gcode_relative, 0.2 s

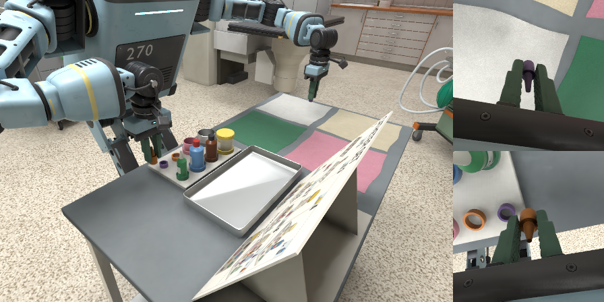R 316 -198 68, -1 -1 -100, -1 -100 1, 21. L 489 442 101, 1 0 -100, -1 -100 0, 15. Base. Camera 837 -552 472, -51 67 -54, 78 62 3

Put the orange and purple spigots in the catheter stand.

T1 G91 G1 X0.8 Y28.6 Z0.3 A0.0 B0.0 C0.0 S17.1
T2 G91 G1 X-17.2 Y-38.2 Z0.9 A0.0 B0.0 C0.0 S11.4
